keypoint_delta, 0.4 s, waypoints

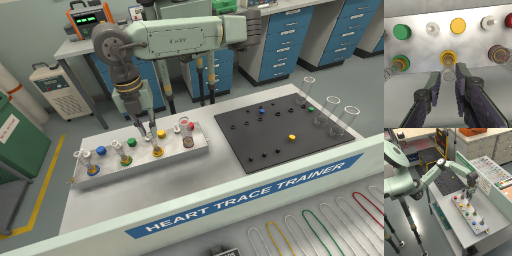R -173 358 359, 0 100 0, 99 0 16, 20. Base. Camera 521, -8 71 70, 99 11 0

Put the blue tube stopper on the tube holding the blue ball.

R507492503 B500500500
